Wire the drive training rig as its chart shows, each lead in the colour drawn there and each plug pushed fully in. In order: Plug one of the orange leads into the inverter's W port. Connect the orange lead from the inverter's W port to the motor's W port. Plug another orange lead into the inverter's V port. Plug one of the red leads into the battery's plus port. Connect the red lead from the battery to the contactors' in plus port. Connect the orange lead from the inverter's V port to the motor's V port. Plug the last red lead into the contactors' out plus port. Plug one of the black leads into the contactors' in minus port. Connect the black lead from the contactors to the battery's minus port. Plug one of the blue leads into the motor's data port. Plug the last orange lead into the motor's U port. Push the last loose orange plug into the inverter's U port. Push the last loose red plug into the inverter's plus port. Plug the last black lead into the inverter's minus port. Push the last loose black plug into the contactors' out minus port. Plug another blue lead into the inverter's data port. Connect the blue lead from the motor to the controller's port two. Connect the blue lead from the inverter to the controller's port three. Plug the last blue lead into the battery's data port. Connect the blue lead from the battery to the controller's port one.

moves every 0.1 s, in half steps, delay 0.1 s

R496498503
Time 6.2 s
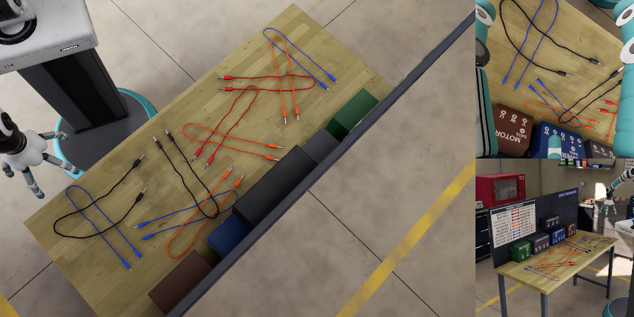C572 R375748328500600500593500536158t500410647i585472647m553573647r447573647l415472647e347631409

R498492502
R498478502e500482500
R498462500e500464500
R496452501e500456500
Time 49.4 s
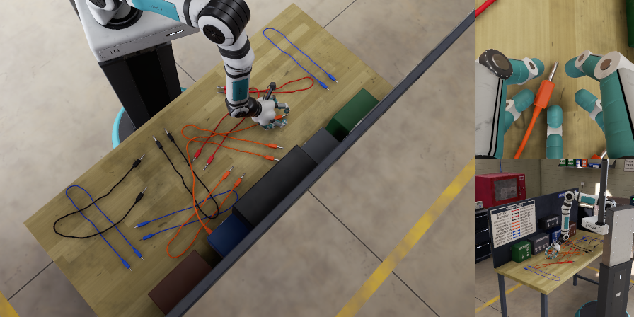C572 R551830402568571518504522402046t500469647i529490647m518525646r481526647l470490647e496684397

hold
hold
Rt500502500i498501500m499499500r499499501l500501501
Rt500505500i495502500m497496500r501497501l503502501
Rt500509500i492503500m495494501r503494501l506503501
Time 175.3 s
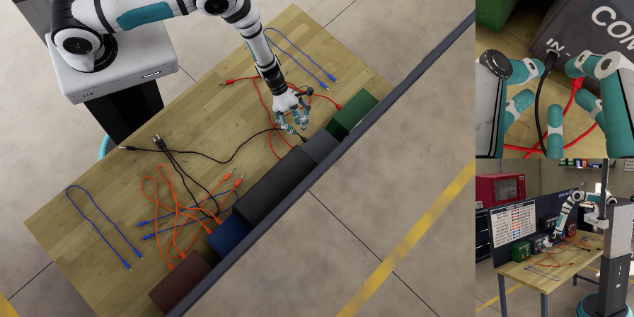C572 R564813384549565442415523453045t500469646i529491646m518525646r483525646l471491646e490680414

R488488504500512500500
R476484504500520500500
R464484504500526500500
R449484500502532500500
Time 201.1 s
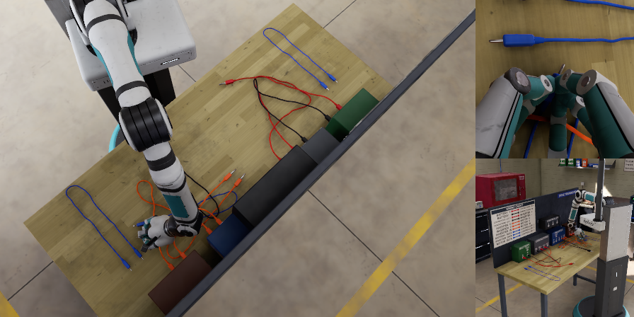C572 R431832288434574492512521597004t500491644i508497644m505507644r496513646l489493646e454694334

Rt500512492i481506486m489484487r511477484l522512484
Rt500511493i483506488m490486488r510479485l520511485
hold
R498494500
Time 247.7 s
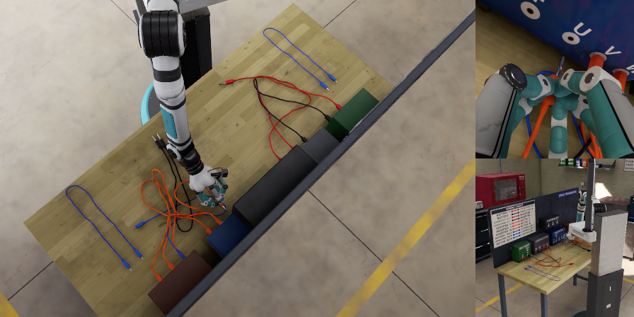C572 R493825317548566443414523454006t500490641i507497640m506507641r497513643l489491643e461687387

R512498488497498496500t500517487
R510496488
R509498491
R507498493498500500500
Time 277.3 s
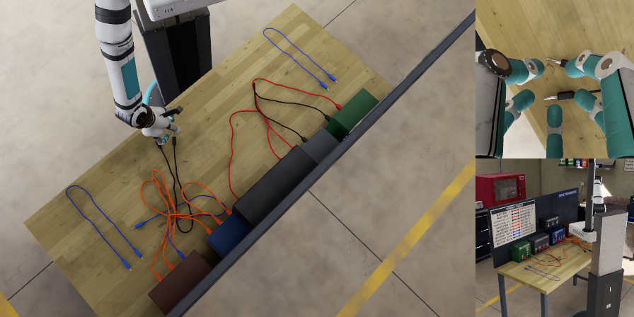C572 R447807379525594522446532422045t500469646i529490646m518524647r482525646l470491647e440653402

R500502498500466490500
R499502496500466490500
R499502496502464488500
R499504496502464488500
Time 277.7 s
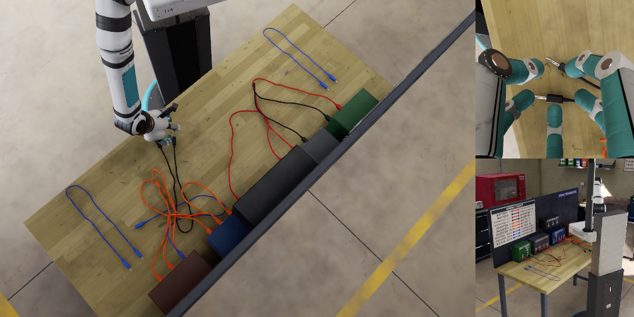C572 R446808378526592530472537411045t500469646i529490646m518524647r482525646l470491647e440657400

R499504496500466488500
R500504498500466488500
R500504498502466488500
R500506498502466488500
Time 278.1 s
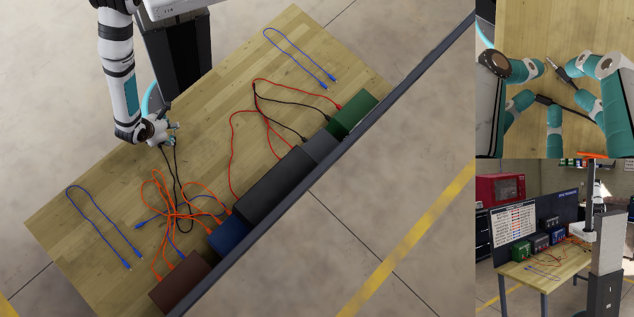C572 R446809377526589537501539408045t500469646i529490646m518524647r482525646l470491647e440661398

R499506496502466488500
R499506496502466488500
R499506496502466488500
R500508498504466485500
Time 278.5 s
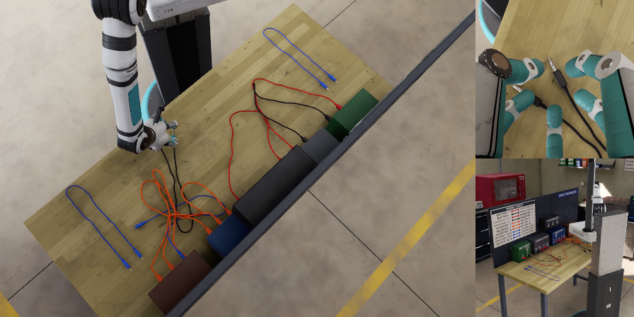C572 R446811376523586546528539412045t500469646i529490646m518524647r482525646l470491647e441666395

R500508498504464485500
R500508498504466485500
R502508498504466487500
R502510498504466487500
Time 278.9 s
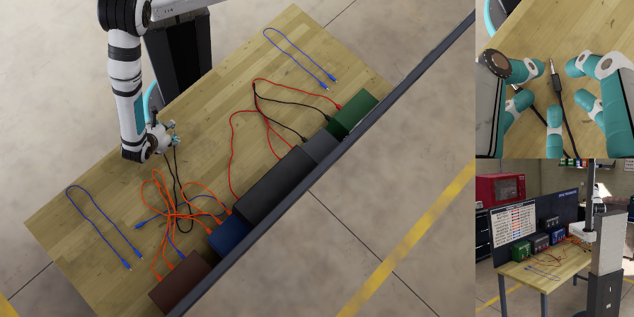C572 R446813375519582554555537425045t500469646i529490646m518524647r482525646l470491647e442672392

R500512498504466485500
R500514498506468485500
R500516498508468485500
R500518498508468485500
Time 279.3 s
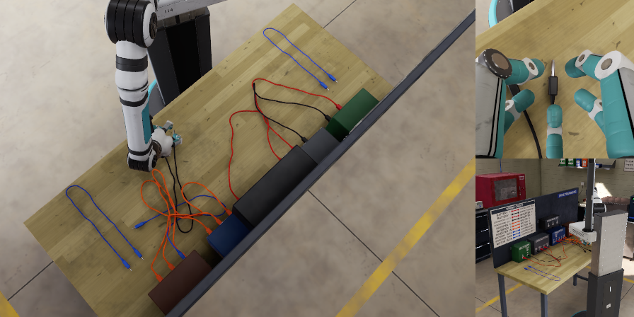C572 R446816374513577562576532443045t500469646i529490646m518524647r482525646l470491647e445679390

R502518500506468485500
R502518500506472485500
R500518500506476487500
R500516502507480491500
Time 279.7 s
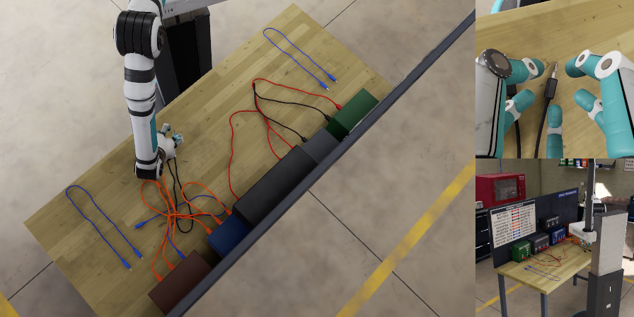C572 R446820374507573568590525464045t500469646i529490646m518524647r482525646l470491647e447688388

R500512502505486493500
R500506502501492496500
hold
hold
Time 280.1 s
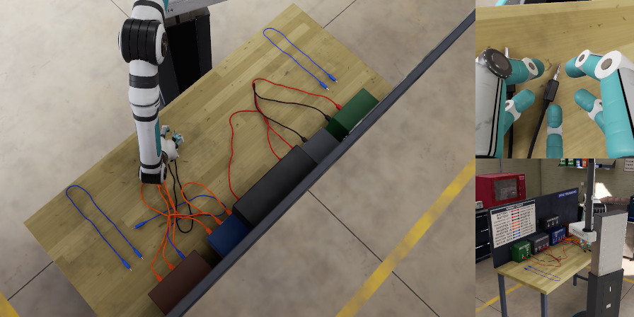C572 R446822374504570571594521473045t500469646i529490646m518524647r482525646l470491647e449694387

R509504509498498500500
R519512515498496500500
R521520517500494502500
R518526513500494502500
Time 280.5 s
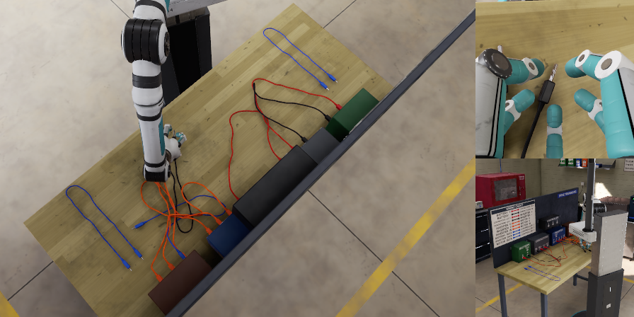C572 R448824376502571570594522475045t500469646i529490646m518524647r482525646l470491647e450693387

R509526509500496500500
R503522504
R498516502
R498512502
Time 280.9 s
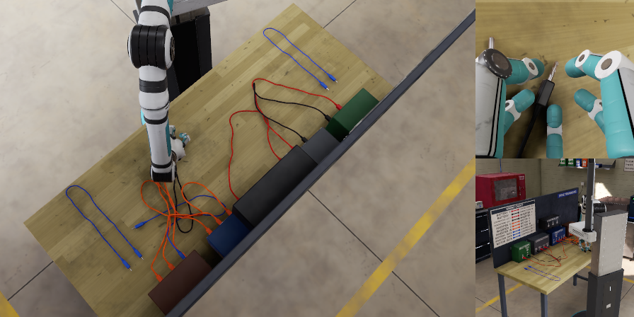C572 R450830377500571571595522478045t500469646i529490646m518524647r482525646l470491647e453698386

R500506502
hold
R500500502t500501500i499500500m499499500r500500501l500501500
Rt500504500i496501500m497496500r502497500l504502500
Rt500508500i492503500m495493500r504494500l507503500
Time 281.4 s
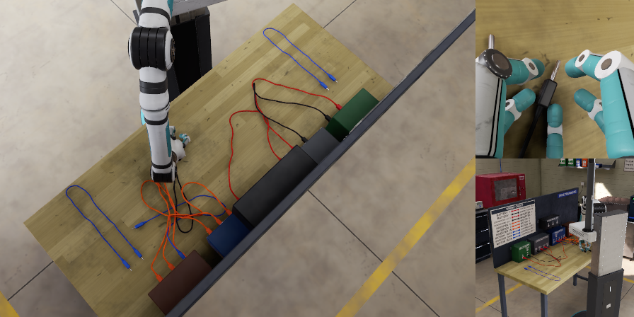C572 R450831377500571571595522478043t500470646i529491646m517524647r483524646l472490646e453700386

Rt500510500i490503500m494491500r505492500l509503500
Rt500511500i489504500m493491500r506491500l510503500
Rt500511500i489504500m493490500r502497500l503501500
Rt500504501i495502500m496495500r498502500l497500500
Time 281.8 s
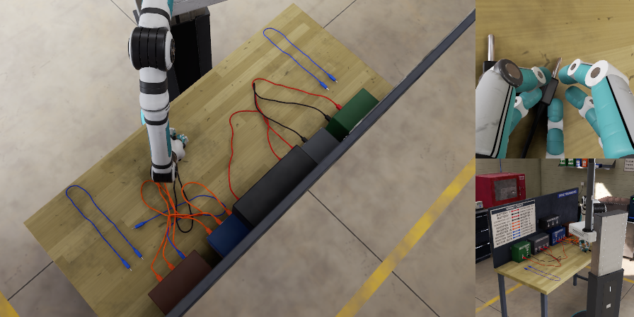C572 R450831377500571571595522478022t500482646i518494647m511515647r489518647l480492647e453700386

Rt500504500i495502499m497496499
Rt500502498i496501497m497496497r503493497l506504497
Rt500509494i486504492m491488491r510484492l518507492
Rt500515490i478507484m486481483r516476484l527510484
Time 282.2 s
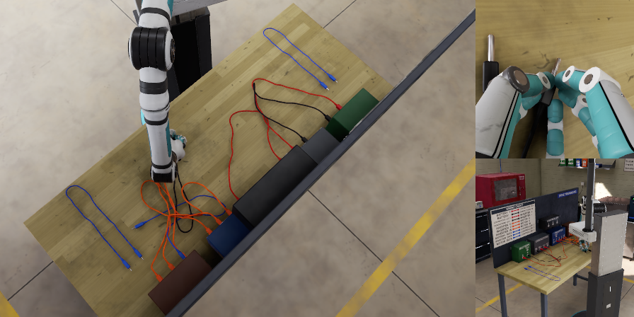C572 R450831377500571571595522478013t500488646i512496645m506509646r489518646l480492646e453700386

Rt500515490i478508483m487481483r514476483l525511483
Ri480507485m489483485r511479485l521513485
Rt500515489i476508480m486479480r513476481l524515481
hold
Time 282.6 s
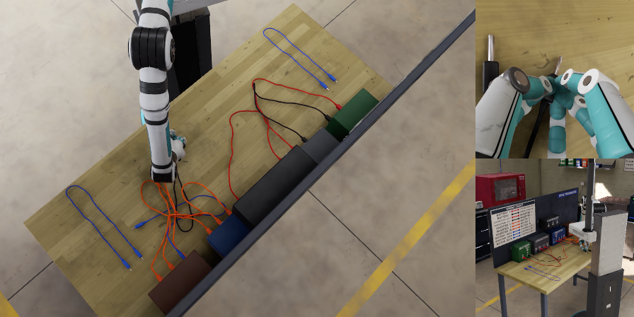C572 R450831377500571571595522478004t500492643i509498643m503507643r495514644l488490644e453700386

hold
Ri476507481l523516481
R500494502500502500500
R500486502500506500500
R500478500500510500500
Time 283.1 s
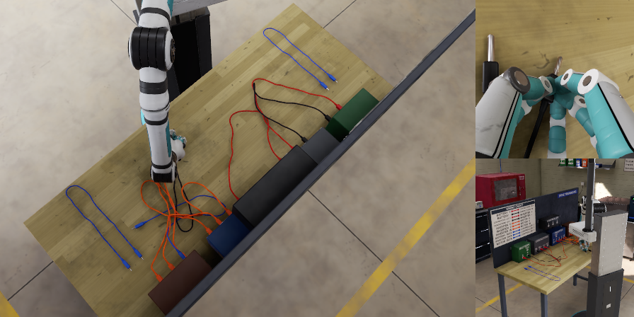C572 R450831377501571571595522477004t500492643i508498643m503507643r495513644l488490644e453700386

R502472500500514500500
R506468497502520500500
R509464494502526500500r512476481
R513464492502530500500
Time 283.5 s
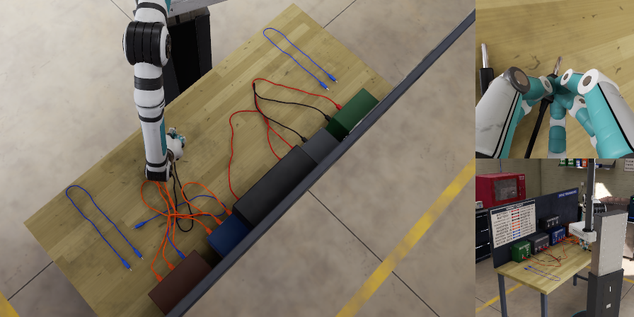C572 R451825376508570571592522467004t500492643i508498643m503507643r495514644l488490644e450695387

R519464489502532500500
R522466486502536498500
R524470484502536498500
R524474486502536498500
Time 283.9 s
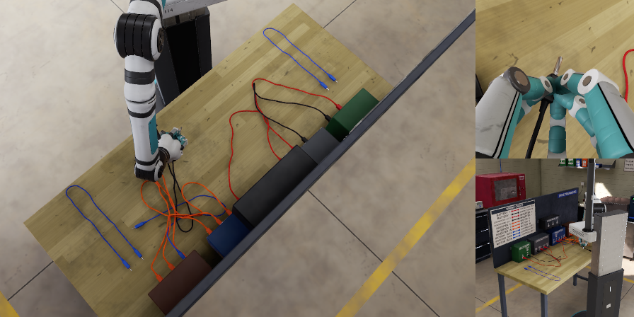C572 R456818374526569567581522446004t500492643i508498643m503507643r495513644l488490644e447689388

R528476485502536498500l523517481
R528480483502536498500
R528482483502538498500
R530484483502538498500
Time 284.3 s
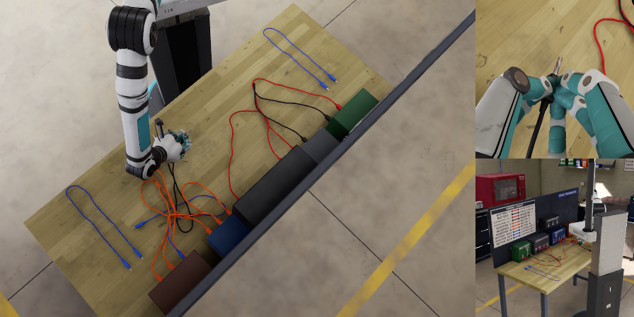C572 R462813369544568559564523426004t500492643i508498643m503507643r495514644l488490644e444685389

R532486483502536498500
R532488483502536498500
R529488481502536498500
R532490483500536498500
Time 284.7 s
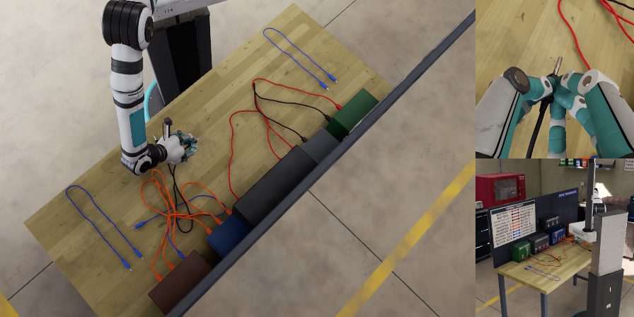C572 R470810365560567545541523412004t500492643i508498643m503507643r495514644l488490644e442682390

R534492483500536498500
R533494481500536498500l522517481
R533496481499536496500
R533496481499536496500
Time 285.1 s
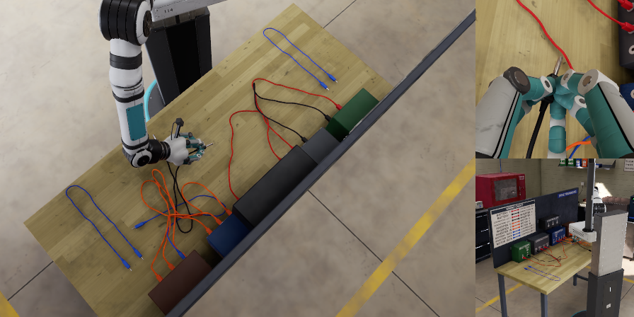C572 R477809360570566527515523404004t500492643i508498643m503507643r495514644l488490644e442678391

R533498481500536498500
R536500482500536498500
R536502482499536496500l522518481
R535502480499536496500
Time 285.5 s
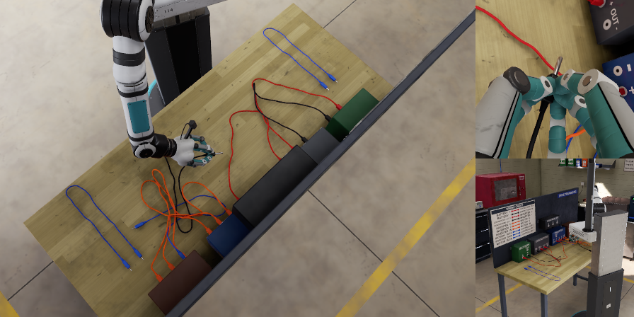C572 R485809354576564507489523403004t500492643i508498643m503507643r495514644l488490644e444675391

R535502480500536498500
R535506480500536498500
R535508478499536496500
R535510478497536496500
